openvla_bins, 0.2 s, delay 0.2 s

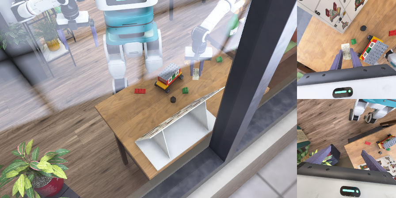R -313 -254 1251, 5 59 81, 99 -10 1, 128. L 249 -137 1411, 6 60 80, -99 -5 11, 30. Base. Camera 1215, -5 -59 -81

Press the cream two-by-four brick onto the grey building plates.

128 128 128 128 128 128 255 92 118 146 130 153 162 42 128 128 128
